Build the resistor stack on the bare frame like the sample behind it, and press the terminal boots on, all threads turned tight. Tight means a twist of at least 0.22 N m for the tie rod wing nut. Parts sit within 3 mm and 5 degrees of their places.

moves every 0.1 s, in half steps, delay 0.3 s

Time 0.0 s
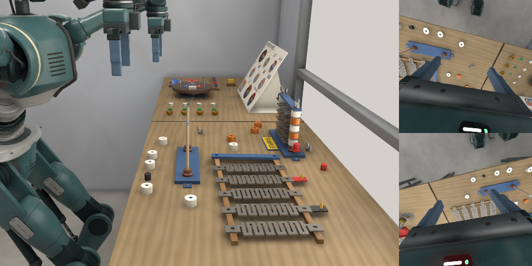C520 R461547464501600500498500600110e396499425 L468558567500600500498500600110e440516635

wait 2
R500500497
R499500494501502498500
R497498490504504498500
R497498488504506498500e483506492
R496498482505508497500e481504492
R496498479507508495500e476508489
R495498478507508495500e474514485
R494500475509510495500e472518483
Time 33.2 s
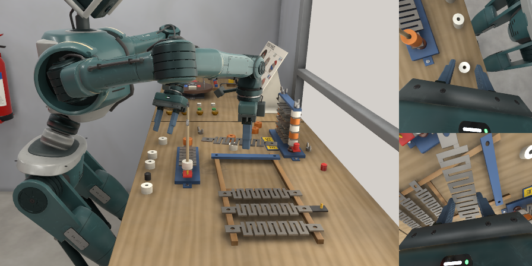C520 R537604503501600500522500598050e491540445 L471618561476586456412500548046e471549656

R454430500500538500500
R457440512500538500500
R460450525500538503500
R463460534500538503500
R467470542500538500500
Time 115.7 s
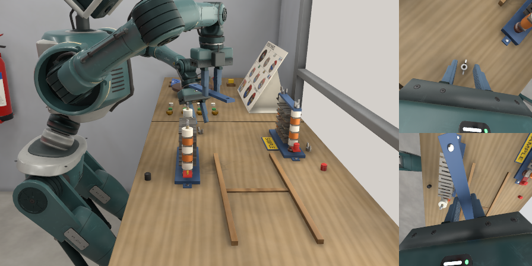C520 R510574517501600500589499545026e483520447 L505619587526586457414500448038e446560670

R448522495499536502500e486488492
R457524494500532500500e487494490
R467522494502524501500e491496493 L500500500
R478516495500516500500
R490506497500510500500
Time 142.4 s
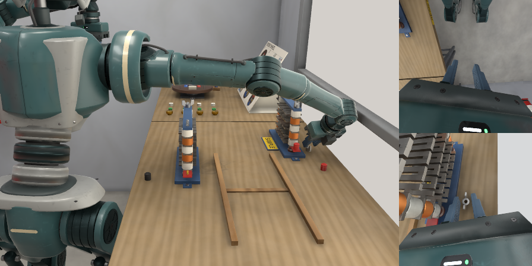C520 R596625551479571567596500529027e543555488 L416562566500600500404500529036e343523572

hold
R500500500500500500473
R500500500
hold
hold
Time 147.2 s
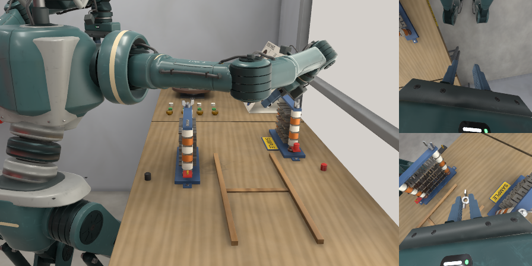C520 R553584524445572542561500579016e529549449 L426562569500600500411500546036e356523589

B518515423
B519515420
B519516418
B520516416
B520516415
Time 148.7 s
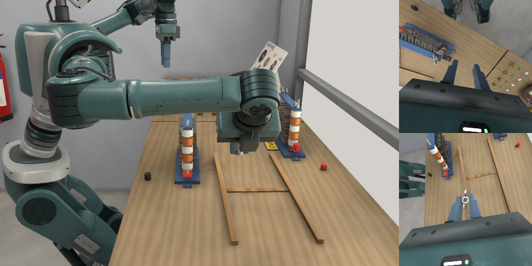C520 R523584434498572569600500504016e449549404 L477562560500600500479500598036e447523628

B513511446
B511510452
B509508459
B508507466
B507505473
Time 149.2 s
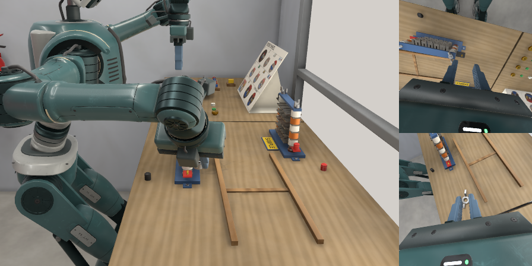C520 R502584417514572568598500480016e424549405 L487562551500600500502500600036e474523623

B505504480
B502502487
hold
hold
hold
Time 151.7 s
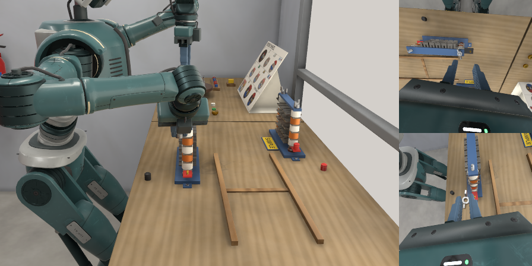C520 R492588477488572569598500518016e431550407 L492562544500600500515500599036e488523618

R506480512
hold
hold
hold
hold
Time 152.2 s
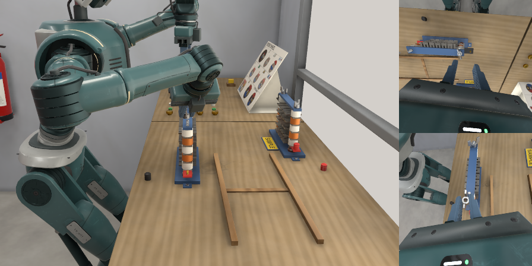C520 R496580489480571567596500528016e445551409 L492562545500600500515500599036e488523618

R501506518
R501510534
R501512531
R501512521
R500514510
R500512503
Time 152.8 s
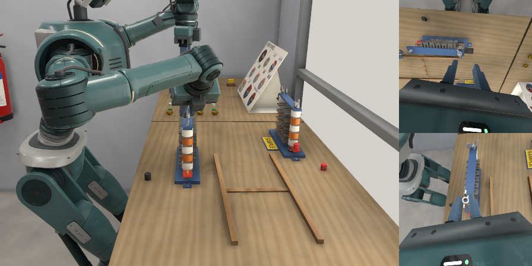C520 R496581493480571568596500528016e448551410 L492562544500600500515500599036e488523618

R500512500
R500512500
hold
hold
hold
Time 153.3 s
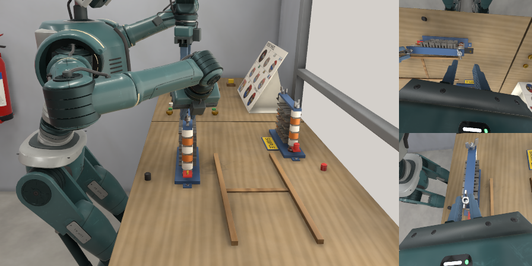C520 R496584496480571568596500528016e449552410 L492562544500600500515500599036e488523618

R500506500
R500510500500502500500
R500508500502516501500
R500504500498528499527
R501506498485522496500
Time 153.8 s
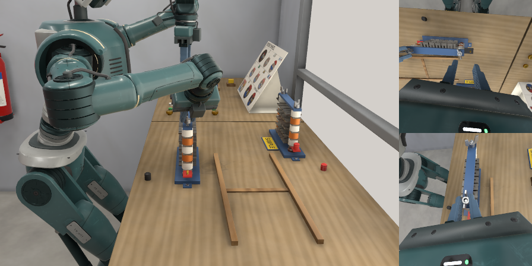C520 R496586496481571568596500528017e449552410 L492562545500600500515500599036e488523618

R502506497471508495500
R502502497461500495500
R499502494461500495500
R488500473461504495500
R476500453461508495500
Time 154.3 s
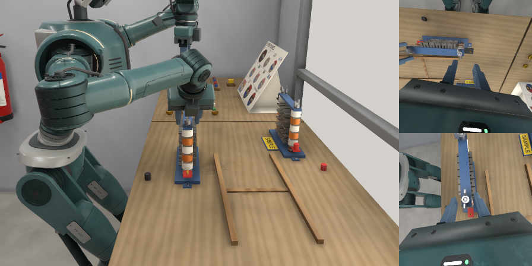C520 R497588495492580559599500514043e446551410 L492562544500600500515500599036e488523618

R461500462461510495500e491484498
R450502486462508496500
R452502519461508498500
R463502544463508499500
R489500560470510499500
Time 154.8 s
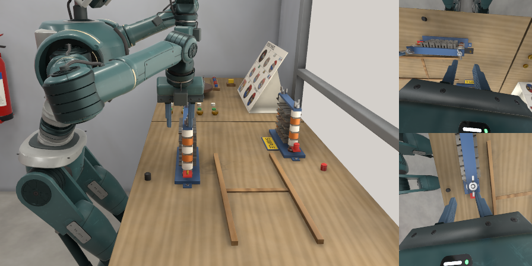C520 R490587488498596528600499508044e450549411 L492562544500600500515500599036e488523618

R512500563480510500500
R534500544490508500500
R548500517497508500500
R548500484502510501500
R537500460503510500500
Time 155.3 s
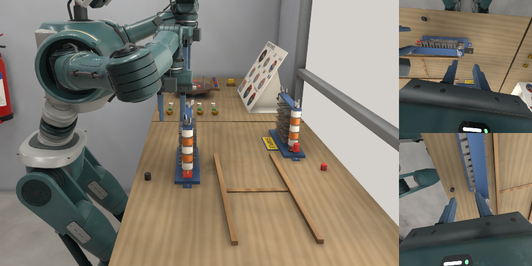C520 R487588500501600501600499500043e474542424 L492562545500600500515500599036e488523618

R512502443501510498500e448502459
R485502442498508499500e444502458
R461500462500508500500
R450500489500508500500
R454502520500506500500
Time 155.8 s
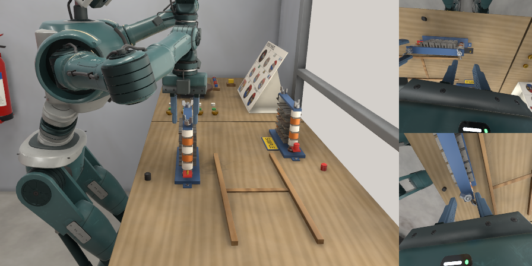C520 R494588492500600500600500491044e472543422 L492562545500600500515500599036e488523618

R467502545
R491500559
R517500559
R539500541
R551500512500500500500
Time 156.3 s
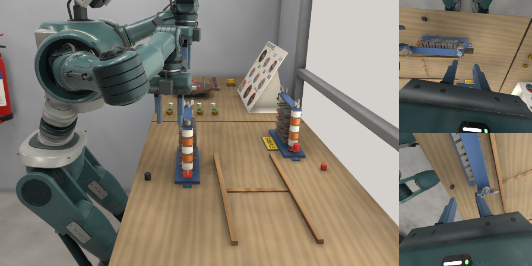C520 R484588495501600500599499486044e469543420 L492562544500600500515500599036e488523618

R546500477
R531500454e464504469
R506500441e446506455
R480500441e439504455
R458502462e452504467
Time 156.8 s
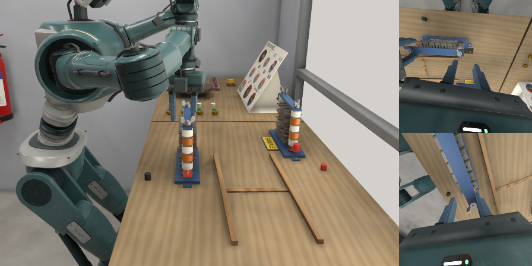C520 R493588500500600500599500487043e477543427 L492562545500600500515500599036e488523618

R449502493
R456500524
R470500548
R497500559
R523500559
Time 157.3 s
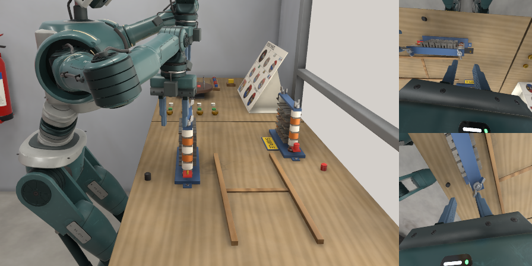C520 R488588490501600501599499486044e466544418 L492562544500600500515500599036e488523618

R543500536
R552500505
R542500472
R528500451
R503502441
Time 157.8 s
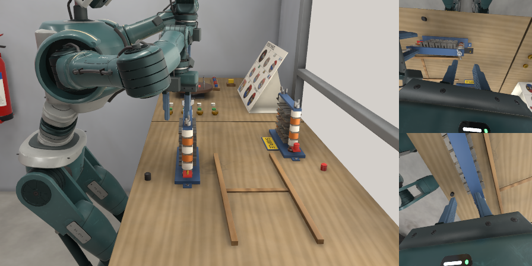C520 R490588502500600500599500486043e478541428 L492562545500600500515500599036e488523618

R476502443
R455500467
R448500498e478490485
R459500529e517484514
R475500551
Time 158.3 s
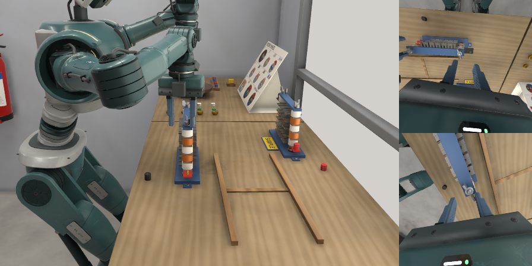C520 R493589491501600501599499486044e468544420 L492562545500600500515500599036e488523618

R501500560
R525500555
R543500529
R551502500
R542502469
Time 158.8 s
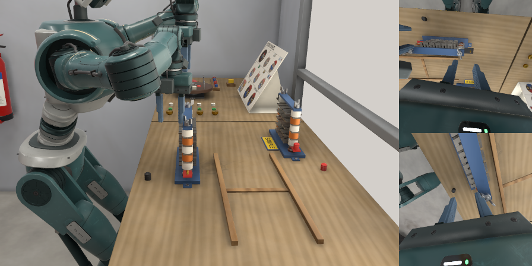C520 R486589499501600500599499486043e474542424 L492562544500600500515500599036e488523618

R526500447
R497500439
R478500450
R496500492
R523500529
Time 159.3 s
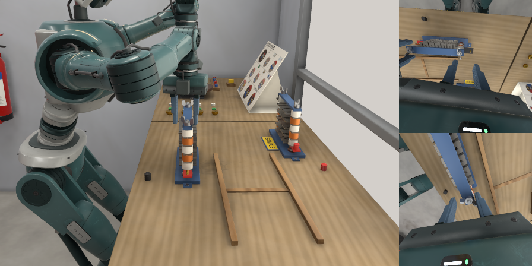C520 R495589494500600500599500486043e474543424 L492562545500600500515500599036e488523618

R525502533
hold
hold
R500500500500500500460
R502500501500500500460
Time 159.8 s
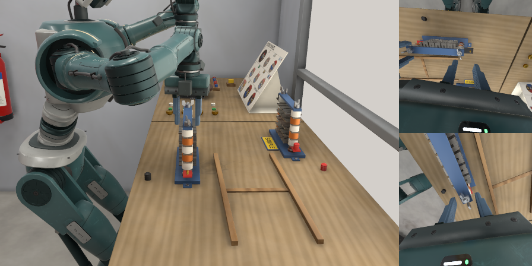C520 R496589495500600500599500487043e473544423 L492562545500600500515500599036e488523618

R500500500500500500460
hold
hold
hold
hold
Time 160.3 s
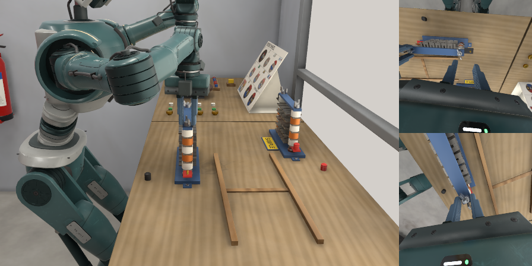C520 R496589495500600500599500487018e473544424 L492562544500600500515500599036e488523618

hold
R500500500500508500500
R500500500500544500500e499490502
R500500500500584500500
R500500500500606500500
R500500500500610500500
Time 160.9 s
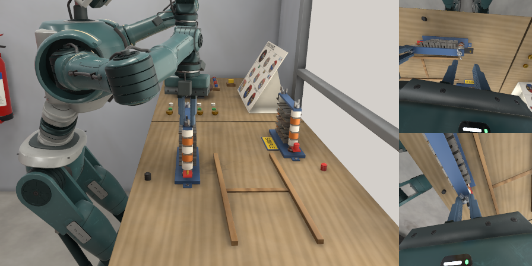C520 R496589495501600500598500481016e473544423 L492562544500600500515500599036e488523618

R500500500500610500500
R500500500500610500500e497488498
R500500500500610500500
R500500500500604500500
R500500500500566500500
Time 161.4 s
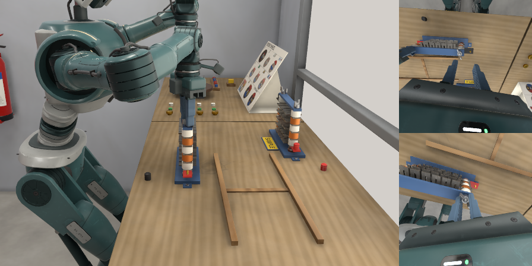C520 R496589495500600500542500409016e473542424 L492562544500600500515500599036e488523618

R500500500500526500500
R500500500500508500500
hold
hold
R500500500500502500527 L490510520500494503500
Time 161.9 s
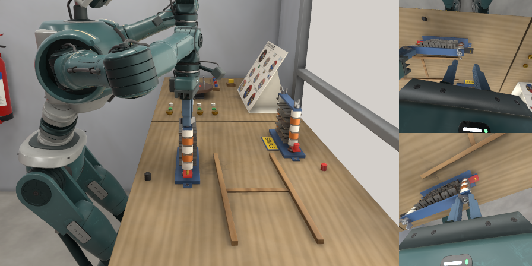C520 R496589495500600500485500401017e473541423 L492562544500600500515500599036e488523618

L478520541500486503500
L467532561501476506500
R500496500 L460538570500470510500
R506488499 L456540562499466512500
R514480498500498497500 L458538543499464512500
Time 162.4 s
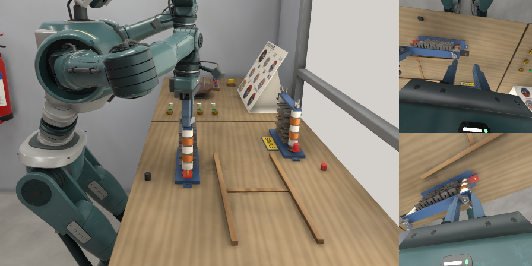C520 R496589495500600500484500401031e473541424 L489565550498600500508500600036e487525622

R532490498 L464534517499462512500
R554506496499496494500 L468528495499462512500e495506509
R579522496499492492500 L475522470499462512500e506496489
R596528497499490489492 L480518448497464510500
R606534502500490487500e529508525 L484514426494464511500
